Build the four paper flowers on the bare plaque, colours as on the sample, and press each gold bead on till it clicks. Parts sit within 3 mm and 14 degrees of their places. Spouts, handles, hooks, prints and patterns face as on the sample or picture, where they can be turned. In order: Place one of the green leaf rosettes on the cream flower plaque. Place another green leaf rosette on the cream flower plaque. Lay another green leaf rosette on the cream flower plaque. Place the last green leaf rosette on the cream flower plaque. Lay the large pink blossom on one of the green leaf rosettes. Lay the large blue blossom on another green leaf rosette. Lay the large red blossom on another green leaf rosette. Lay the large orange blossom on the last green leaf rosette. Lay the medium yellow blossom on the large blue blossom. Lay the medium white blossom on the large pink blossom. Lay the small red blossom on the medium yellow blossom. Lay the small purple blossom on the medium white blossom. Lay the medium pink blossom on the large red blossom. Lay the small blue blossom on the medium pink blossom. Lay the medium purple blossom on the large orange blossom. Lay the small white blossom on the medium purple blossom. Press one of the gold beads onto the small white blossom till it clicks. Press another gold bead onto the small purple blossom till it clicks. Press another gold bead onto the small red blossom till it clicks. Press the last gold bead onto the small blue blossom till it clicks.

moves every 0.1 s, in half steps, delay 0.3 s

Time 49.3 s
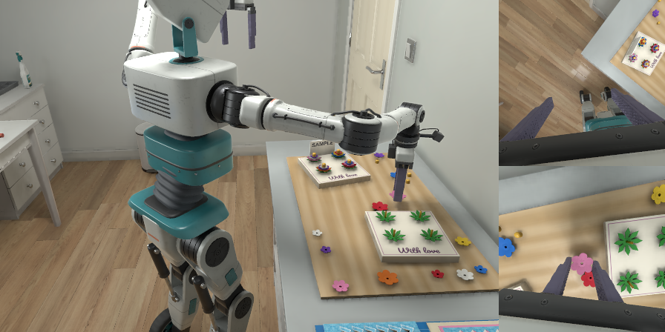C528 R608668509501600500465500406046e556589452 L489573630500600500572500431128e417524626

R461484441499518502500e452488455
R471490459499516502500e464498467
R482494475501512503500e476498481
R493500489
R498506496
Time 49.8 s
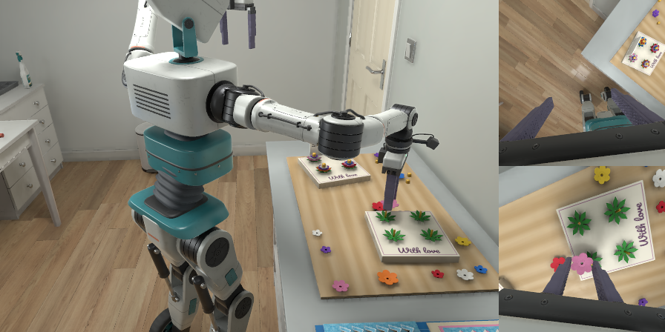C528 R595662491501600500449500414046e542585437 L489573630500600500572500431128e417525626

R502504501498500499500
hold
R500500500500500500500
hold
hold
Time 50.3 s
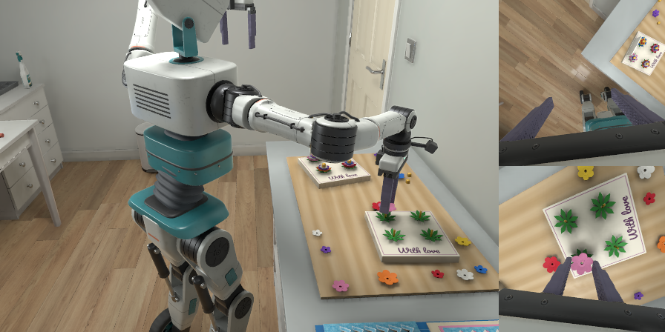C528 R594663488500600500446500416046e541584436 L489573630500600500572500431128e417524626

R500504500
R497508501
R497510501
R500510500
R500510500
R500512500
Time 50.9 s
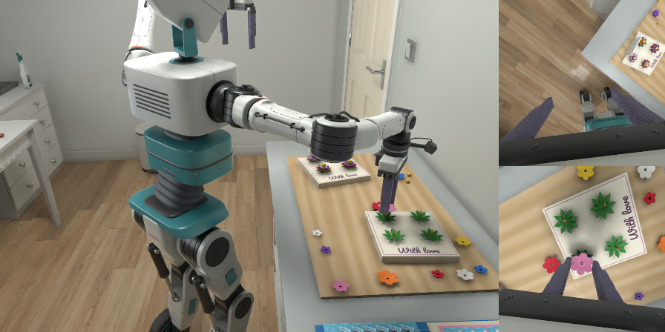C528 R594664488500600500446500416046e541584436 L489573630500600500572500431128e417524626

R500514500
R500518500
R500516500
R500512500500500500506
R500508500
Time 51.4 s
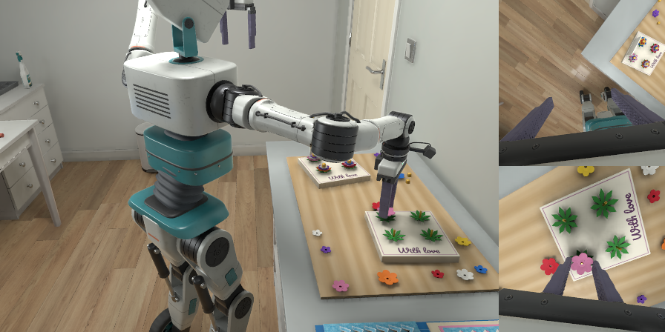C528 R594667488500600500446500416046e541584437 L489573630500600500572500431128e417524626

hold
hold
R501496498
R501482498
R502470504
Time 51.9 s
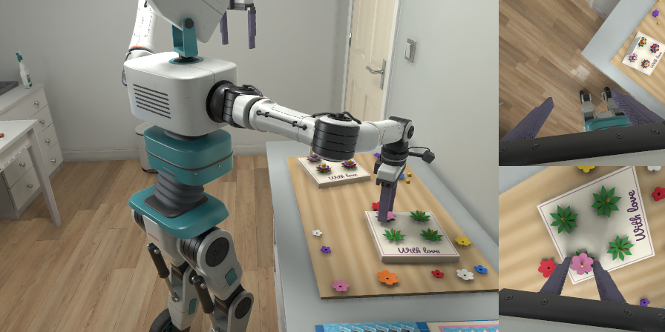C528 R594670488500600500446500416052e542584437 L489573630500600500572500431128e417524626

R511468528500504500500
R524474554500508500500
R536490576498510499500
R542504589498510499500
R544512594498510499500
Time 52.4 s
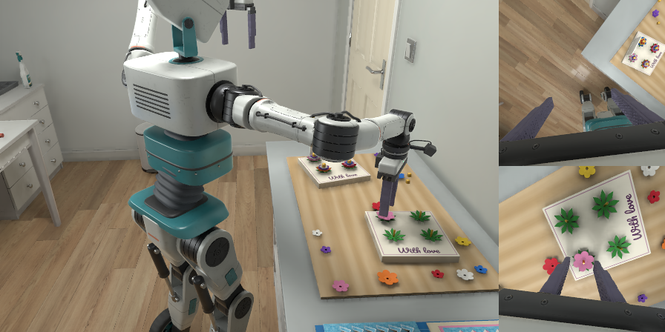C528 R595664492500600500444500417052e545585440 L489573630500600500572500431128e417524626

R546514593499508497500
R546514593499508497500
R545516595499510497500e548512592
R545516595501510498500e539510594
R546512593499508497500
